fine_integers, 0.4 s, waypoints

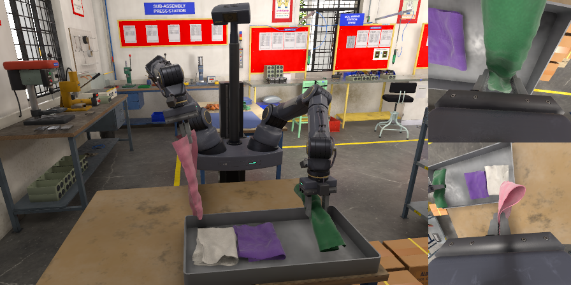R 531 -246 372, 13 20 -97, -6 -98 -21, 3. L 657 176 134, 10 0 -100, -5 100 -1, 46. Base. Camera 1446 -225 665, -95 7 -32, 8 100 -3
53117,-24601,37214,-29283,1098,-1749,261,65721,17635,13442,-831,30416,-42,4633,0,0,0

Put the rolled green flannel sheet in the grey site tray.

53092,-24611,37230,-29299,1098,-1749,87,65962,17667,13459,-294,30406,59,3722,4,4,0
